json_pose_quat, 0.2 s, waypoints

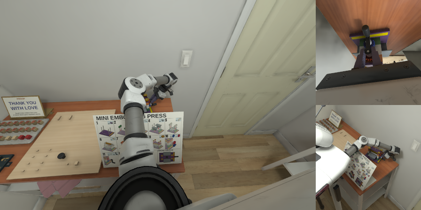R 837 -132 85, 7 61 -79, -99 -4 -12, 19. Base. Head -15 46. Camera 248 -22 651, 67 -18 -72, -26 -97 0
{"arm": {"position": [0.837, -0.132, 0.085], "rotation": [0.265, -0.693, 0.642, 0.192], "gripper": 0.019}, "base": [0.000, 0.000, 0.000], "head": [-0.263, 0.802]}

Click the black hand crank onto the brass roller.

{"arm": {"position": [0.836, -0.138, 0.085], "rotation": [0.262, -0.691, 0.646, 0.189], "gripper": 0.010}, "head": [-0.261, 0.803]}
